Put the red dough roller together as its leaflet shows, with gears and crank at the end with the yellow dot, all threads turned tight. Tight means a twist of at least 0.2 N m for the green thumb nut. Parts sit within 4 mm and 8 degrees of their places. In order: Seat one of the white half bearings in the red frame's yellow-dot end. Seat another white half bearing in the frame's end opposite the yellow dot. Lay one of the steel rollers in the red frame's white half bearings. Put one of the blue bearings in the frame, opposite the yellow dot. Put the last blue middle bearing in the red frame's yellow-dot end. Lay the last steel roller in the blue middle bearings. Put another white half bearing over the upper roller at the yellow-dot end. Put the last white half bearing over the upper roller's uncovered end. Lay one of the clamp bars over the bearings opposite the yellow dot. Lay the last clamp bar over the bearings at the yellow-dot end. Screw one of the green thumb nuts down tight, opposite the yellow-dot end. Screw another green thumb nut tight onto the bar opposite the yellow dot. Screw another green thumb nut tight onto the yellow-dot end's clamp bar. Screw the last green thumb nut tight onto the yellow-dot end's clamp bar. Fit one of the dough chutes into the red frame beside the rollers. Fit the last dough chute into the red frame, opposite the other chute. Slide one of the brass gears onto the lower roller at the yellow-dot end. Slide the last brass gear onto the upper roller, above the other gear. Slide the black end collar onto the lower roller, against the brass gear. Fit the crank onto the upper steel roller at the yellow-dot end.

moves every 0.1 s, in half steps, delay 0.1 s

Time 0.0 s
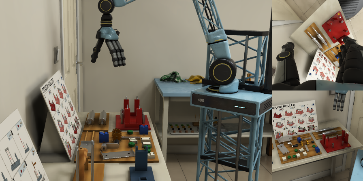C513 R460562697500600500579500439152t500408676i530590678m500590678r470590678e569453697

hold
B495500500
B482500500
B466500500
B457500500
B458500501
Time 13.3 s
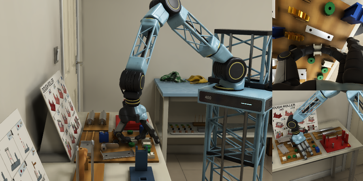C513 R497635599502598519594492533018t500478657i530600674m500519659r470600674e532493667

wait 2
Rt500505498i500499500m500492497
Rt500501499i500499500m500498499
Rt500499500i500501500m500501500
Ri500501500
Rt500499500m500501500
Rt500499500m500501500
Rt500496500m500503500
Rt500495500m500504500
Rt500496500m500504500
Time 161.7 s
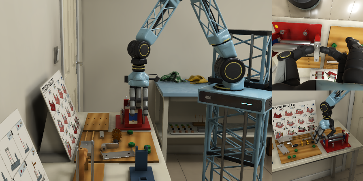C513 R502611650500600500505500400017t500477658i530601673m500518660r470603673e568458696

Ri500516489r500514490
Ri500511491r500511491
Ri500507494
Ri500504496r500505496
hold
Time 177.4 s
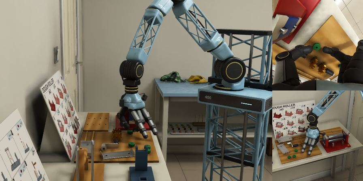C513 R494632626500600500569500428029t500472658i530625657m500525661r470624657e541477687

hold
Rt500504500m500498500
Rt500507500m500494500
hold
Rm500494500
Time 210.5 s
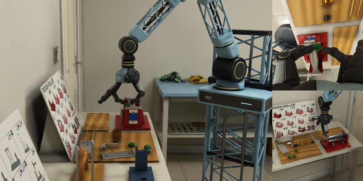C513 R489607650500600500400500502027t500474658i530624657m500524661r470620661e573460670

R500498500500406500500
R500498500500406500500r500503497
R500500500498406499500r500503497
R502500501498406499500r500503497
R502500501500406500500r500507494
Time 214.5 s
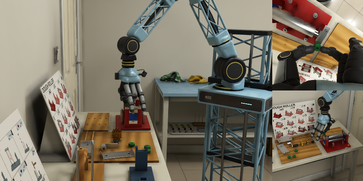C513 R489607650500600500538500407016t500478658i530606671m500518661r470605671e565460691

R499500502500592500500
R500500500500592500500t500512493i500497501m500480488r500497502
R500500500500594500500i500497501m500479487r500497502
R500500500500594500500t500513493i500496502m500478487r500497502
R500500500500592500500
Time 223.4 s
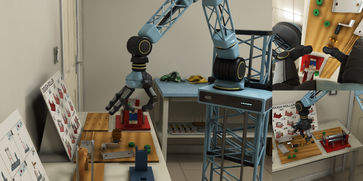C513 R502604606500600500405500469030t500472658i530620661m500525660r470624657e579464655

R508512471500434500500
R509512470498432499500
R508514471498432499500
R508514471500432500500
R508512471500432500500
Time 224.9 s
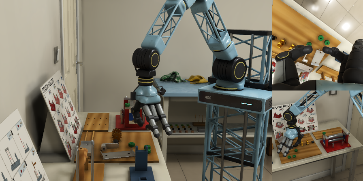C513 R508614582500600500559500419030t500472658i530620661m500525660r470624657e563472654

R514530456499440502500
R513536453499450502500
R509538462500468500500
R506540477500486500500
R504530491497496500500
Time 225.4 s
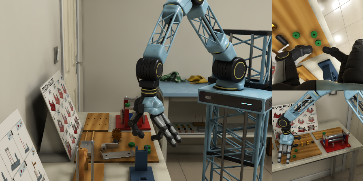C513 R511623571500600501588501452030t500472658i530620661m500525660r470624657e556480649

R501518498
hold
R499502502
hold
hold
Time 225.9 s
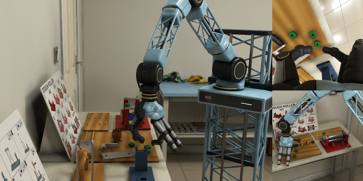C513 R511627571500600500588500453030t500472658i530620661m500525660r470624657e554482647

R500500500
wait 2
R501508498501500498500
R502518497
R501526498
R502526501
R502518501
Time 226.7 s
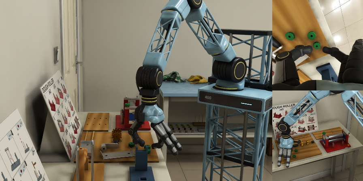C513 R512630570500600500588500453030t500472658i530620661m500525660r470624657e553484646

R500512500
R500506500
hold
Rt500502500i500504496m500498500
R500500500t500505500m500495500
Rt500505500m500495500
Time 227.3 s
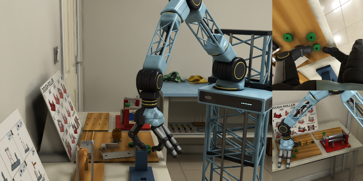C513 R512633570500600500588500453028t500473658i530620661m500524660r470624657e552485645

Rt500504500m500495500
Rt500503500m500495500
Rt500503500m500495500
Rt500503500m500495500
Rt500500499i500504496m500497498r500499501
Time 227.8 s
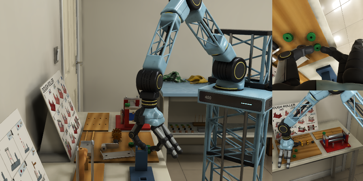C513 R512633570500600500588500453018t500478658i530620661m500519661r470624657e552485645

Rt500502498i500502499m500494496r500495505
Rt500503497i500497502m500492495r500493506
Rt500504497i500494505m500493496r500492506
Rt500506497i500492506m500492496r500492506
Ri500492506r500492506
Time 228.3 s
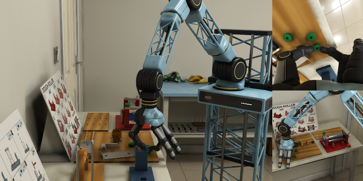C513 R512633570500600500588500453017t500477658i530616664m500517660r470616664e552485645

Ri500492505r500492505
Ri500493504r500492505
R500498500i500494504r500492505
R500484500i500493504m500492497r500492505
R499470504r500492504
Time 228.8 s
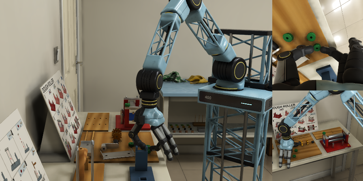C513 R512633570500600500588500453017t500477658i530605672m500517660r470605672e552485645

R498460523502496501500i500497501
R496458544503492500500i500498501r500496502
R494460561500482500500i500497501r500496501
R493464573498472499500
R493470576500466500500
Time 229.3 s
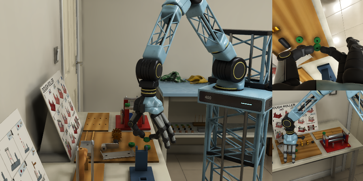C513 R511623580500600500592500462017t500477658i530598675m500518661r470595676e555478653

R494474571501464498500i500497501m500491496
R495478567501464498500
R494478569500464500500
R494478569500462500500
R494476569500462500500
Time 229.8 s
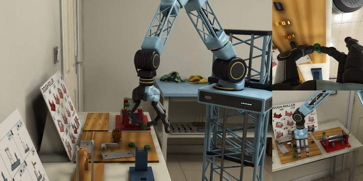C513 R509616599499600500600501494017t500477658i530595676m500518661r470594676e556470669

R494478569501464498500
R492478568501464498500
R492478568501464498500e517480549
R494478569500464500500
R494478569500464500500
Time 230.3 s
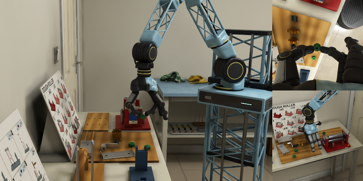C513 R507610617500600500596500528017t500477658i530595676m500518661r470594676e560464684

R494478569500464500500
R494478569500462497500
R495478567501464498500
R495482553500474500500
R496488537500484500500
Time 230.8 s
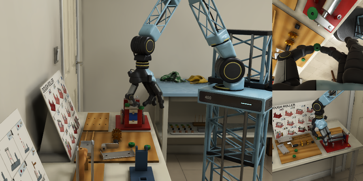C513 R506605633500600499583500556017t500477658i530595676m500518661r470594676e565460697

R497490529501488498500e502498528
R497492529501490498500e493502541
R495492531500490500500e487506554
R496490534500490500500e488508562
R496488541500492500500e492510568
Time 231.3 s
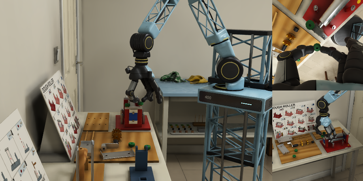C513 R505602643500600499575500566017t500477658i530595676m500518661r470594676e566459707

R496490544500494500500e492512568
R498498535501496498500e491512552
R498508520e487512532
R499514509e483512520
R499510504500500500500e483510517
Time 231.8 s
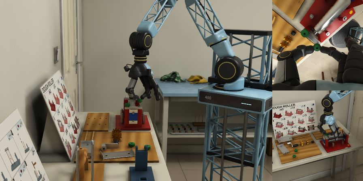C513 R504602651501600499572500569017t500477658i530595676m500518661r470594676e564462721

R500506500e486510517
Re489510516
hold
Re492508514
R500500500
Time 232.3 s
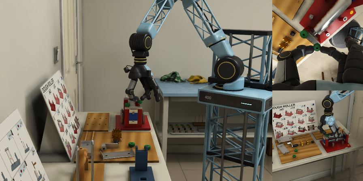C513 R504603651500600499572500570017t500477658i530595676m500518661r470594676e560464725

hold
hold
hold
hold
R500502500e495504507
R502502501e492508511
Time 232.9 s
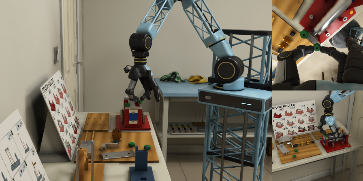C513 R504603651500600499572500570017t500477658i530595676m500518661r470594676e560465726

R500504503e488510514
R499506502t500505498m500491495e485512514
R500508500e484514516
R500508500e484516516
R502508501e484514516
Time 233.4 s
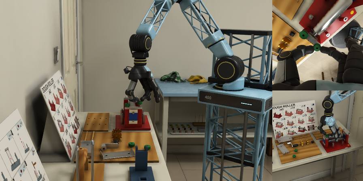C513 R504604651501600499572500570017t500477658i530595676m500518661r470594676e556468730

R500508500e484514516
R500508500e489510509
R501506498e493506503
R500500500t500506498m500491496
hold
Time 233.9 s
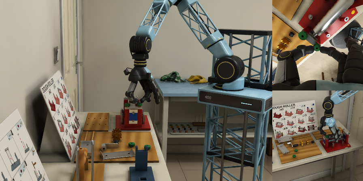C513 R504606652500600499572500569016t500477658i530595676m500517660r470594676e553471733

hold
R500500500
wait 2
R501502498502524501500
R501506496502552501500t500508496i500501500m500487493r500502500
R501506496500578500500t500509495m500486492r500501500
R501504496500594500500i500499500m500485492
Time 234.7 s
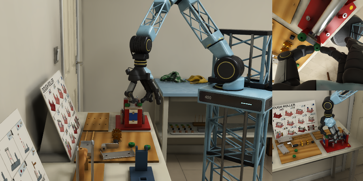C513 R504606651500600500579500561016t500478658i530595676m500517660r470594676e555468729

R501504496500602500500i500499500
R501504496500604500500
R500504497500604500500
R498504496500602500500
R498504496500602500500
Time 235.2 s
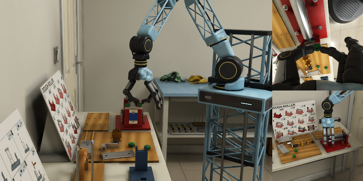C513 R504606651500600500596500470016t500478658i530595676m500517660r470595676e563461716

R497504498500602500500
R497502498500600500500e513492468
R497502498500598500500
R496502499500598500500
R497502500500598500500
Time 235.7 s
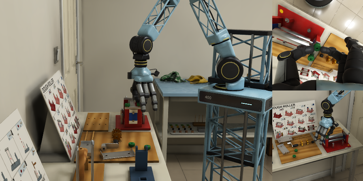C513 R504606651500600500535500406016t500478658i530595676m500517660r470595676e568458706

R497502500500596500500
R497502500500596500500
R497502500500596500500
R499502502500596500500
R499502502500596500500
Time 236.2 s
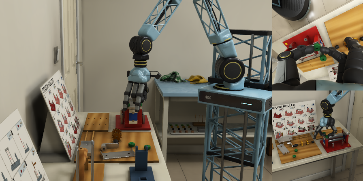C513 R504606650500600500459500409016t500478658i530595676m500517660r470595676e572456698

R499502502500596500500e505498482
R500502503500596500500
R500502503500596500500
R500502503500594500500
R500502503500592500500
